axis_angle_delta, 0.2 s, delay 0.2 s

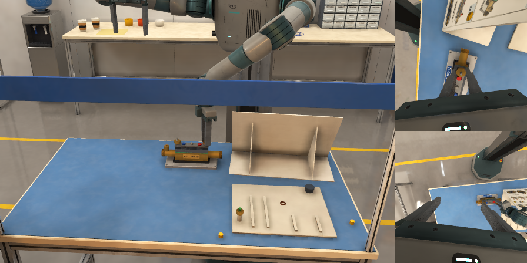R 385 -435 519, 0 0 -100, 0 100 0, 128. L 483 -68 104, 0 0 -100, 81 58 0, 29. Base. Camera 1882 363 889, -85 -28 -45, -32 95 0

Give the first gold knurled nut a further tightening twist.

right position: 0.0 -0.1 0.0
left position: 0.0 0.1 0.0; rotation: 0.01 0.01 -1.00 5.0; gripper: 1.7
base: 0.0 0.0 0.0
